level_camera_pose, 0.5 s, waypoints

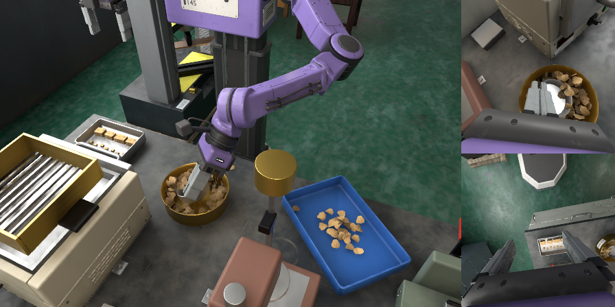R -325 422 892, 0 100 0, 91 0 -42, 94. L -99 598 493, -50 78 -38, -26 29 92, 5. Camera 668, -2 70 71, 100 3 0
R419605473500600500591500458094 L475649373450578462474529592005

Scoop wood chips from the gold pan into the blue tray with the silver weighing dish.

L481646372424562480470494595004
